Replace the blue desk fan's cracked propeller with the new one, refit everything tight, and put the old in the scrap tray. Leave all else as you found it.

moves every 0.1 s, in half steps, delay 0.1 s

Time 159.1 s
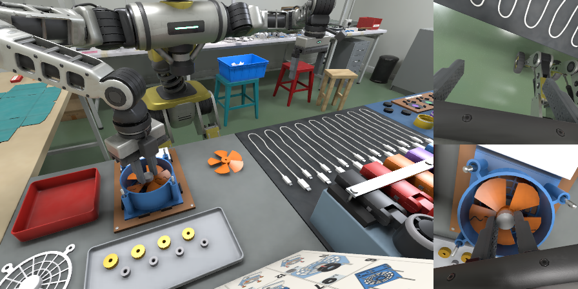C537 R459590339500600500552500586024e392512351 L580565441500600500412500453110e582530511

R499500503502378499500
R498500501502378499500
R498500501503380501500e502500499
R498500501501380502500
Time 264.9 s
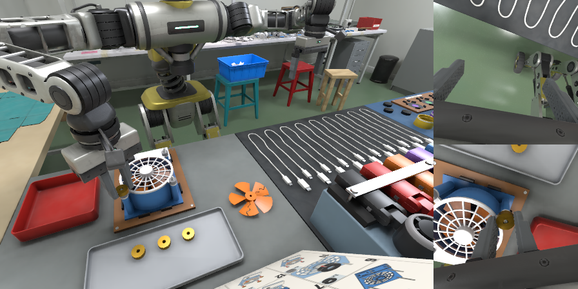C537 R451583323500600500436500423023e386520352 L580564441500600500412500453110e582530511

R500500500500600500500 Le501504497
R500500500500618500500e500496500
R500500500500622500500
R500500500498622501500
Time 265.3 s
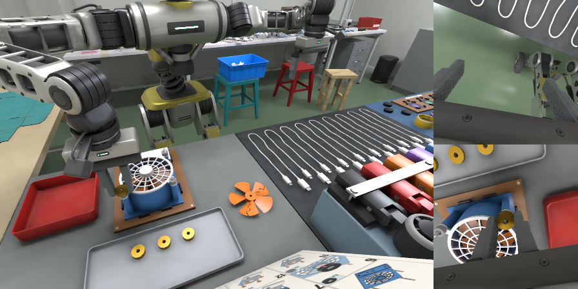C537 R451583323500600500401500488023e386520352 L580564441500600500412500453110e582529511

R500500500498622501500
R498500501501622502500e502496499
R498500501501622502500 Le501506502
R498500501500622500500e501492502
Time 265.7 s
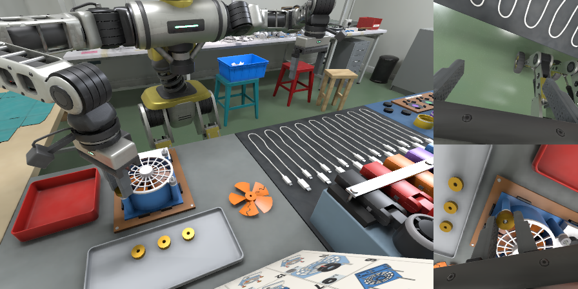C537 R452583323500600500421500561023e386520352 L580564441500600500412500453110e582529511

R498500501500620500500 Le502504495
R498500501501620502500
R496500502501622502500
R496500502501622502500
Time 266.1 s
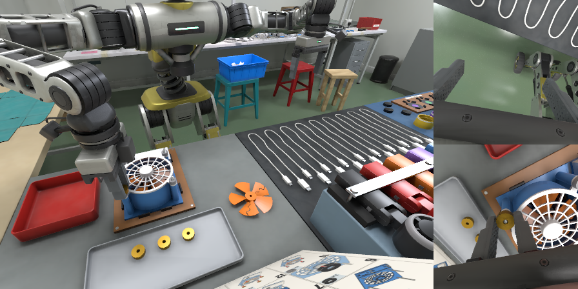C537 R452583322501600500498500600023e386518352 L580564441500600500412500453110e582530510

R496500502501622502500
R497500503501622502500
R497500503501622502500
R497500503501622502500
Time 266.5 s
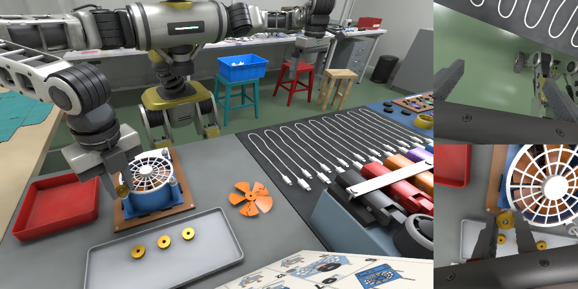C537 R452583322500600500577500564023e386518353 L580564441500600500412500453110e582530510

R500500500500622500500
R498500501501622502500e504496498
R498500501501622502500
R498500501500622500500
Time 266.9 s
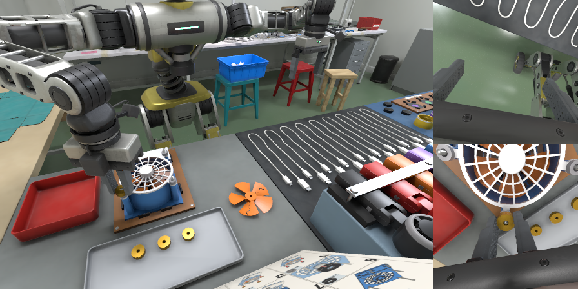C537 R451583323500600500598500479022e386519352 L580564441500600500412500453110e582530510

R498500501499622503500
R498500501499622503500e502496499
R498500501501614502500
R498500501500572500500
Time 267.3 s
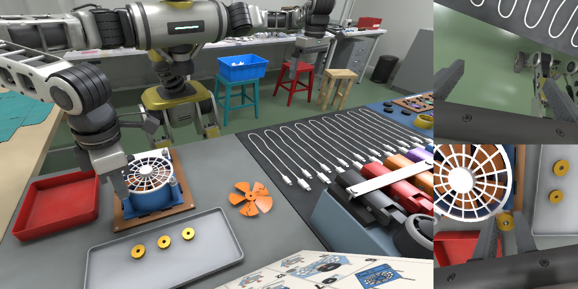C537 R452583323500600500545500411022e386518352 L580564441500600500412500453110e582530511

hold
hold
R498500501500500500500
hold
R498500501500498500515
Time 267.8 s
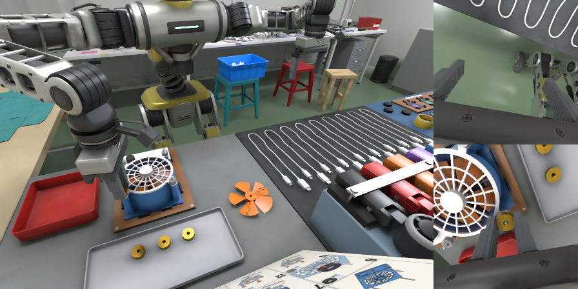C537 R452583322500600500514500401022e386518352 L580564441500600500412500453110e582530511

R498500501500488500509
R498500501500470500500
R500500500500432500500
R500500500500398500500e502498499
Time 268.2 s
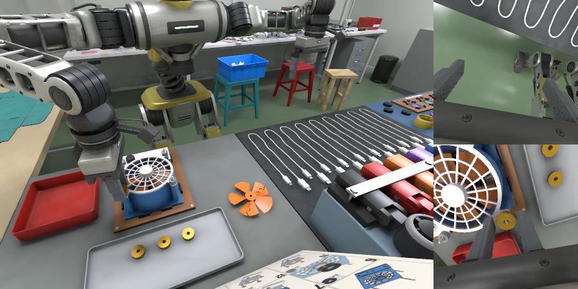C537 R451583323500600500530500405031e386519353 L580564441500600500412500453110e582530511

R500500500500382500500
R502498499500380500500
R500500500500378500500
R500500500500378500500e502498499
